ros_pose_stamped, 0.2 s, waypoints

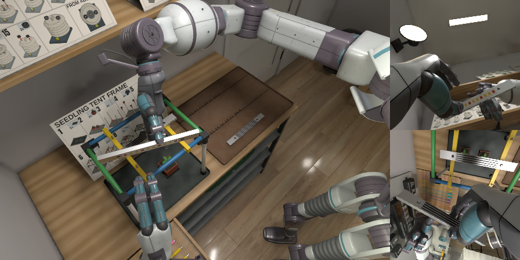R 645 -22 477, -36 92 -18, 8 -16 -98, 20, tips 22 38 153, 34 78 154, 10 78 154. L 658 94 465, 33 -93 17, 6 -16 -99, 40, tips 21 -28 153, 34 -88 154, 9 -88 154. Base. Camera 532 303 1003, 4 -57 -82, -100 -6 -1
right_pose: {position: {x: 0.6454, y: -0.0221, z: 0.4774}, orientation: {x: -0.752, y: -0.149, z: 0.113, w: 0.631}}
right_gripper: {position: 0.0195}
right_thumb: {thumb_x: 0.0217, thumb_y: 0.0384, thumb_z: 0.1526}
right_index: {index_x: 0.0341, index_y: 0.0782, index_z: 0.1541}
right_middle: {middle_x: 0.0098, middle_y: 0.0784, middle_z: 0.1544}
left_pose: {position: {x: 0.6579, y: 0.0940, z: 0.4654}, orientation: {x: -0.109, y: 0.636, z: -0.752, w: 0.131}}
left_gripper: {position: 0.0404}
left_thumb: {thumb_x: 0.0212, thumb_y: -0.0277, thumb_z: 0.1530}
left_index: {index_x: 0.0340, index_y: -0.0885, index_z: 0.1545}
left_middle: {middle_x: 0.0088, middle_y: -0.0885, middle_z: 0.1542}
base: {forward: 0.0000, left: 0.0000, turn_left: 0.000}

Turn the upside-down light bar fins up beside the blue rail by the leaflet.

right_pose: {position: {x: 0.6740, y: -0.0367, z: 0.4735}, orientation: {x: -0.789, y: -0.175, z: 0.105, w: 0.580}}
right_gripper: {position: 0.0046}
right_thumb: {thumb_x: 0.0256, thumb_y: 0.0728, thumb_z: 0.1381}
right_index: {index_x: 0.0315, index_y: 0.0613, index_z: 0.1480}
right_middle: {middle_x: 0.0082, middle_y: 0.0600, middle_z: 0.1459}
left_pose: {position: {x: 0.6581, y: 0.0943, z: 0.4653}, orientation: {x: -0.109, y: 0.636, z: -0.752, w: 0.131}}
left_gripper: {position: 0.0406}
left_thumb: {thumb_x: 0.0210, thumb_y: -0.0279, thumb_z: 0.1530}
left_middle: {middle_x: 0.0088, middle_y: -0.0892, middle_z: 0.1542}
base: {forward: 0.0000, left: 0.0001, turn_left: 0.000}
